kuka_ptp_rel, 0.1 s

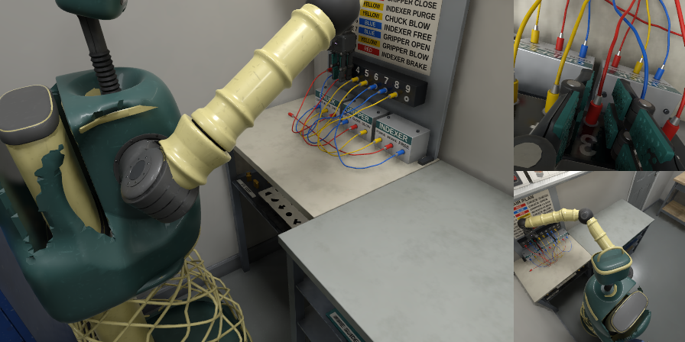R joints 124 2 55 71 -47 -75 51, 833 141 1076, 3 -1 -100, -1 100 -1, 24. Torso joints 578. Base. Camera -24 -911 1585, 35 75 -56, 88 -47 -9

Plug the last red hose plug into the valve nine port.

PTP_REL {A1 0.33, A2 0.09, A3 0.73, A4 -0.24, A5 -0.02, A6 -0.89, A7 -1.09}
